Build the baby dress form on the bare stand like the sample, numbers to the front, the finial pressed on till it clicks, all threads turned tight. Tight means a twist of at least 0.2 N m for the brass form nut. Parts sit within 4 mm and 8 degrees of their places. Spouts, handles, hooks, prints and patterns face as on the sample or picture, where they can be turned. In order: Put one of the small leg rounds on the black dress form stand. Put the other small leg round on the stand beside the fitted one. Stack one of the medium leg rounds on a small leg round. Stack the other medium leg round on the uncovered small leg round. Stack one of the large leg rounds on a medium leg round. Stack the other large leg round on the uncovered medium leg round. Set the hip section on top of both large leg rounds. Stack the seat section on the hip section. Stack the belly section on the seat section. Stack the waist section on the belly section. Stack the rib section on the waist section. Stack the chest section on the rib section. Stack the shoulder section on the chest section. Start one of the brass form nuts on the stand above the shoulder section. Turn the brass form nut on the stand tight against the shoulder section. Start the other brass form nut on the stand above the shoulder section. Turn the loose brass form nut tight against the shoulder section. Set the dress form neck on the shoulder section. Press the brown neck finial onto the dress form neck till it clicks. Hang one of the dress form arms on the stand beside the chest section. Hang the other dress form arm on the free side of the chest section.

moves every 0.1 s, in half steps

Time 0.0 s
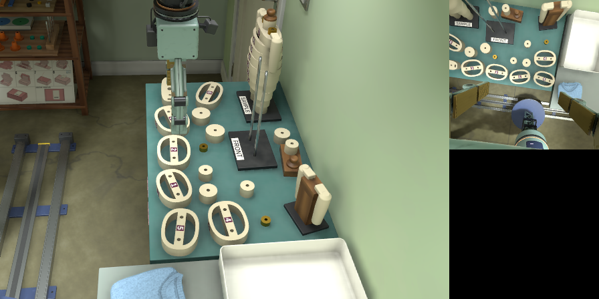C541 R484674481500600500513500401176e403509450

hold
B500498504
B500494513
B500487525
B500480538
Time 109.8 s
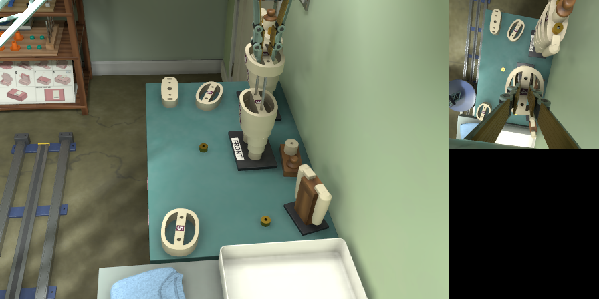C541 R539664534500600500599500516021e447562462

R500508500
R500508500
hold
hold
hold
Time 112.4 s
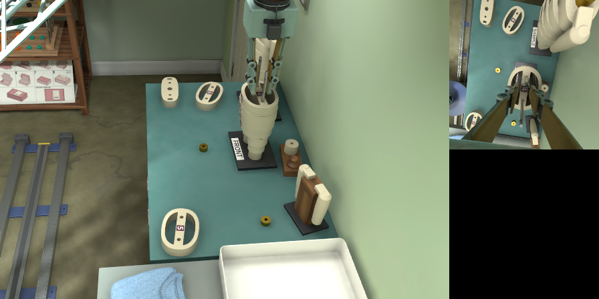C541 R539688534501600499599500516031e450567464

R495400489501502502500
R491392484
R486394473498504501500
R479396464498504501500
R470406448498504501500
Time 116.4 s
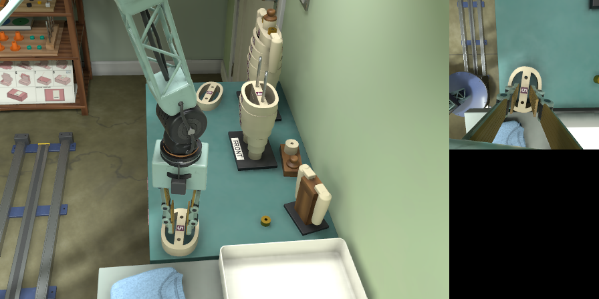C541 R489741450500600500600500497031e451546432

R501516502500500500500
hold
hold
R499500498
R499500498500500500479
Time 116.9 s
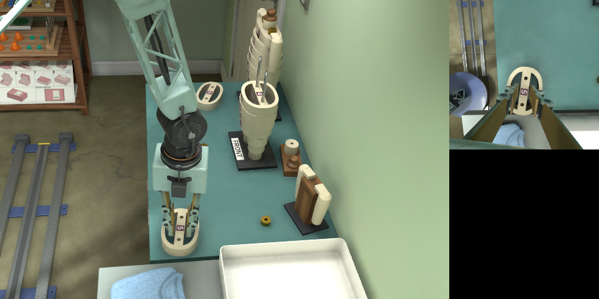C541 R489743450500600500600500497031e452548432

hold
hold
hold
hold
hold
R501480502
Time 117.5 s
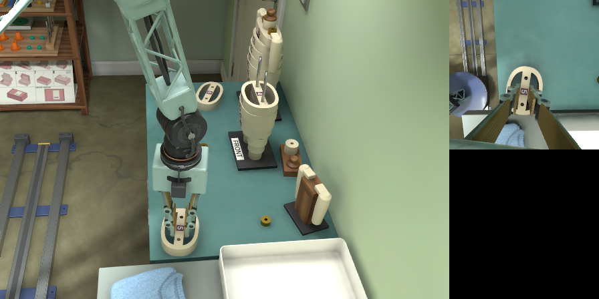C541 R489743450500600500600500497021e452548432

R502456503
R502430506
R505416511
R512404521498498501500
R517398527498496501500
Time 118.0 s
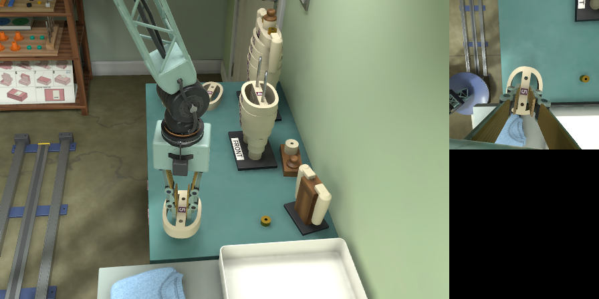C541 R490725453501600500600499497021e441536428

R521400536498494501500
R526404543501494502500
R530408552501494502500
R534412557501494502500
R536416563500494500500
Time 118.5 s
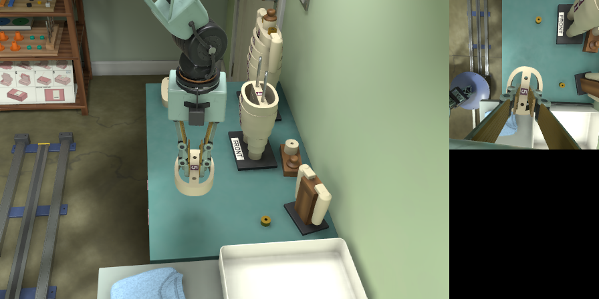C541 R497699464500600500600500502021e429526427

R540422565
R543426570502496499500
R544430574502494499500
R546436578502494499500
R547440579502494499500
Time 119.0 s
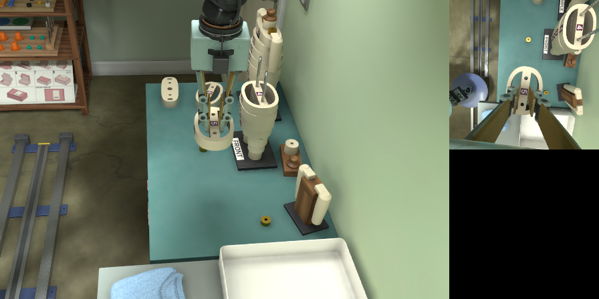C541 R508680482500600499600500507021e426527432

R549444581503494500500
R550448583503494500500
R552450586502496499500
R552456589502496499500
R553460590503494498500
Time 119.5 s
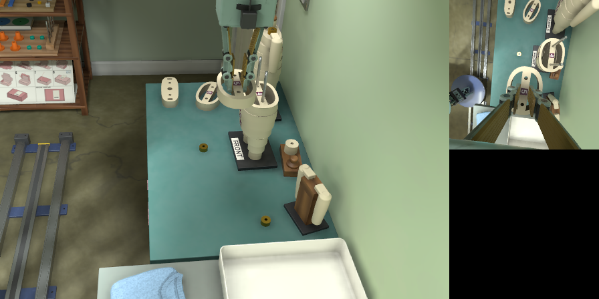C541 R521665504499600499599501512021e432535442

R554466592503494498500
R554470592503496498500
R555476593503496498500
R552486586
R544498574
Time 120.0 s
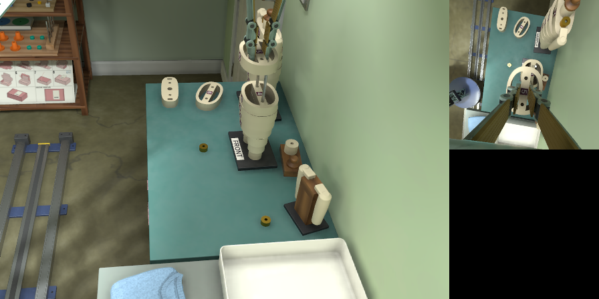C541 R534657526499600499599501516021e443553456

R529508551
R517512527
R508512511
R504512505
R501512502
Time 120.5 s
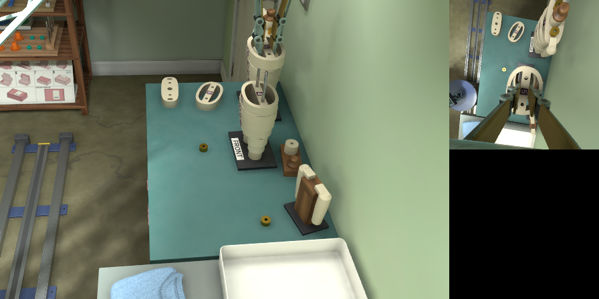C541 R539659534500600500599500516021e447561461

R500510500
R500508500
hold
hold
hold
R500508500
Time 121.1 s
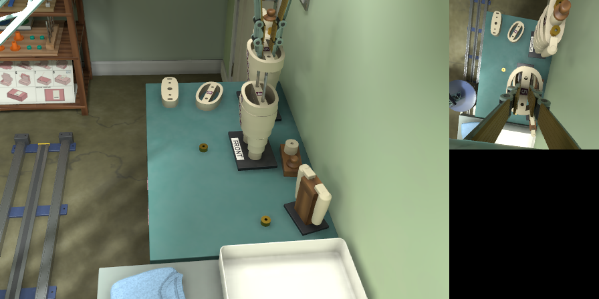C541 R539661534500600500599500516021e447561461

R500516500
R500518500
R500512500
R500510500
R500510500
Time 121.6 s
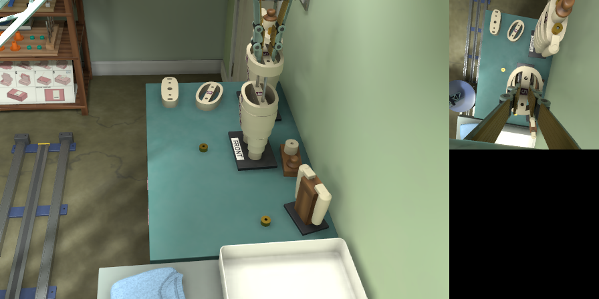C541 R539664534500600500599500516021e447561462

R500508500
R500506500
hold
R500502500
hold
hold
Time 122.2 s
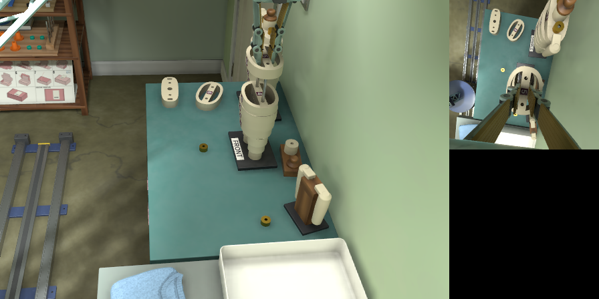C541 R539666534500600500599500516021e447562462

R500514500
R500532500
R500554500
R500566500
R500572500
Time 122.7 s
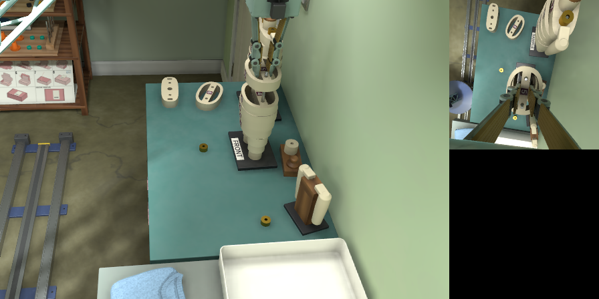C541 R539678534499600500599501516021e449564463

R500568500
R500552500
R500534500
R499520498
R500512500499500498510
